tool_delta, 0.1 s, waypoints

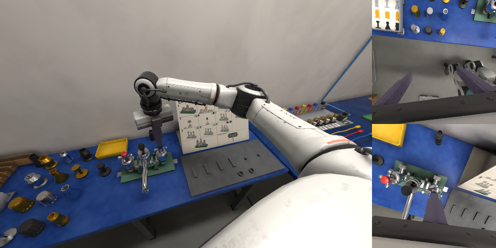R -114 405 356, 0 100 0, 90 0 43, 0. L -436 259 -47, 0 100 0, 87 0 50, 128. Base. Head -30 40. Camera 571, 0 64 77, 100 0 0

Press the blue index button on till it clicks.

R500500490500500499540 L500500500 B500500500 E501500
